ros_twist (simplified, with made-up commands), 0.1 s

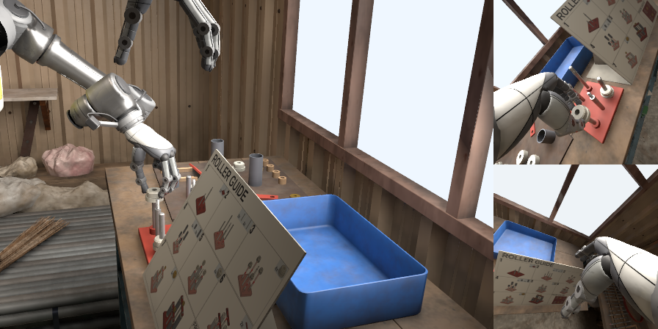R 596 -373 470, 0 0 -100, 100 -6 0, 104, tips 9 -10 133, 25 112 135, 7 113 135, -11 113 131. L 509 -28 126, 0 0 -100, -96 27 0, 28, tips 15 -27 134, 25 -71 135, 7 -71 136, -11 -47 60. Base. Camera 715 -1088 569, 0 94 -33, 100 1 4

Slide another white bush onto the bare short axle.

right_twist: {linear: {x: 0.000, y: 0.000, z: 0.000}, angular: {x: 0.00, y: 0.00, z: 0.00}}
right_gripper: {position: 0.104}
right_thumb: {thumb_x: 0.000, thumb_y: 0.000, thumb_z: 0.000}
right_index: {index_x: 0.000, index_y: 0.000, index_z: 0.000}
right_middle: {middle_x: 0.000, middle_y: 0.000, middle_z: 0.000}
right_ring: {ring_x: 0.000, ring_y: 0.000, ring_z: 0.000}
left_twist: {linear: {x: 0.001, y: 0.000, z: -0.095}, angular: {x: 0.00, y: 0.00, z: 0.00}}
left_gripper: {position: 0.013}
left_thumb: {thumb_x: 0.000, thumb_y: 0.000, thumb_z: 0.000}
left_index: {index_x: 0.000, index_y: 0.000, index_z: 0.000}
left_middle: {middle_x: 0.000, middle_y: 0.000, middle_z: 0.000}
left_ring: {ring_x: 0.000, ring_y: 0.000, ring_z: 0.000}
cmd_vel: {linear: {x: 0.000, y: 0.000}, angular: {z: 0.00}}
